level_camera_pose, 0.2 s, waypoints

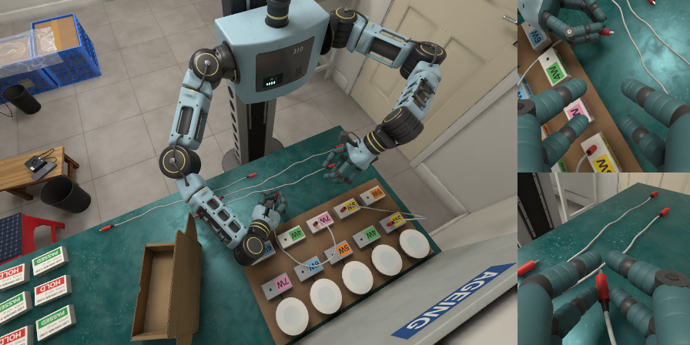R 71 748 305, 38 37 85, 91 0 -41, 2, tips 19 -9 131, 19 9 131, -19 12 132, -19 -12 132. L 226 633 335, -56 81 -16, 9 25 96, 28, tips 19 22 131, 19 -22 131, -19 -22 131, -19 22 131. Base. Camera 816, 2 88 47, 100 -2 0
R518687326538537585591500459002t500500500i500500500m500500500r500500500 L557658334444581484509525596028t500500500i500500500m500500500r500500500 B500500500

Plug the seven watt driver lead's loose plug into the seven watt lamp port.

Rt500499500m500493497r500508497
